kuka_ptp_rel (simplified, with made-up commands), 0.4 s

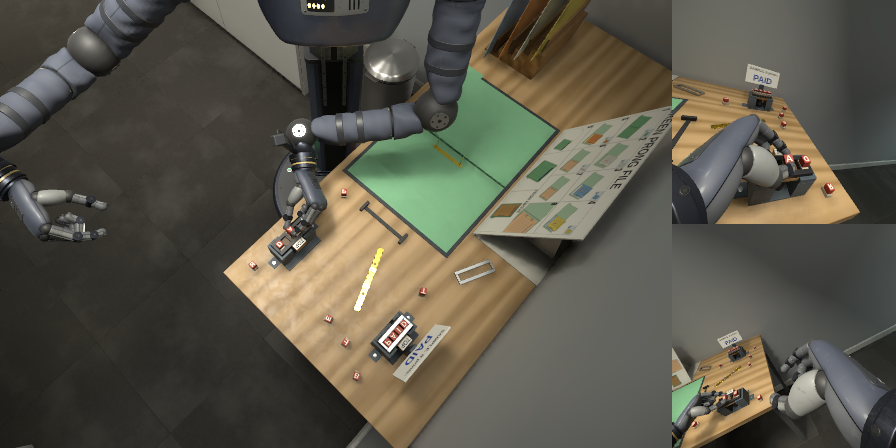R joints 7 53 20 77 107 -87 -5, 468 -442 288, -12 81 -57, 99 14 0, 22, tips 15 21 124, 15 73 125, 6 44 74, -10 41 66, -21 39 60. L joints 23 3 -91 86 -49 -89 159, 423 -111 87, 70 -50 -51, -65 -74 -16, 3, tips 15 -32 124, 16 -56 126, 6 -45 63, -10 -42 56, -22 -42 51. Torso joints 836. Base. Camera 755 -15 981, -36 1 -93, 3 100 -1

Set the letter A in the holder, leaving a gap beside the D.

R: PTP_REL {A1 -0.07, A2 0.00, A3 0.07, A4 0.07, A5 0.02, A6 0.00, A7 0.02}
R: GRIP(21.4)
L: PTP_REL {A1 1.41, A2 0.07, A3 5.39, A4 4.53, A5 13.99, A6 0.18, A7 -8.85}
L: GRIP(0.0)
